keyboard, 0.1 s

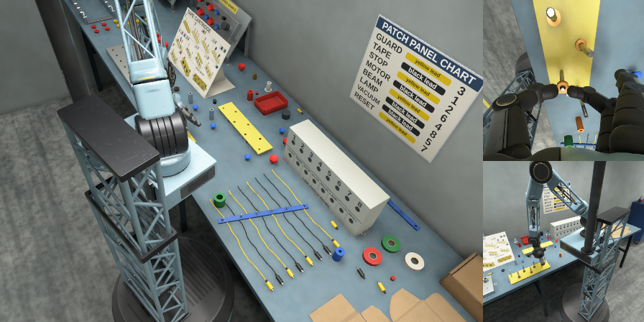R -232 1150 1173, 10 99 -9, 90 -6 43, 14, tips 0 -21 158, 30 100 174, 0 16 160, -30 107 171. Base. Camera 1228, 5 76 65, 100 -6 0

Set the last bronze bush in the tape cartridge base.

> f11 x14
